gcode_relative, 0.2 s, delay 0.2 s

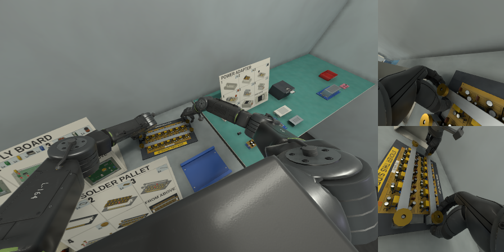R 570 -218 845, 0 0 -100, 62 78 0, 34, tips 13 16 104, 20 63 105, 5 63 105, -8 34 55, -18 33 50. L 577 85 844, -1 -1 -100, -50 -87 1, 34, tips 12 -16 105, 20 -63 105, 5 -63 105, -9 -34 55, -18 -34 47. Base. Camera 121 -31 1499, 52 -22 -83, -40 -92 0

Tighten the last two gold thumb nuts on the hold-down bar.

T1 G91 G1 X-0.1 Y0.3 Z0.2 A0.0 B0.0 C0.0 S34.5
T2 G91 G1 X-0.2 Y0.7 Z0.7 A-0.2 B0.0 C0.2 S33.6
